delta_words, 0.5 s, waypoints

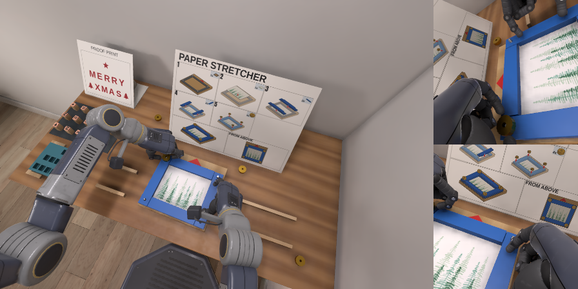R 6 623 152, -40 90 15, 35 0 94, 48, tips 16 4 124, 15 89 125, 6 43 74, -10 40 66, -22 39 59. L -141 636 282, 0 100 0, -100 0 -6, 19, tips 17 -23 106, 17 -71 108, 7 -44 74, -10 -40 65, -21 -39 59. Base. Camera 1470, 3 88 47, 100 -4 0

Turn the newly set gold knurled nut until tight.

R left 1 down 9 near 3 tipnear 1 open 1t497501499i499501499m500500500r500500500l500500500 L away 1 ccw 12 open 1t500500500i500500500m500500500r500500501l500500500 B500500500
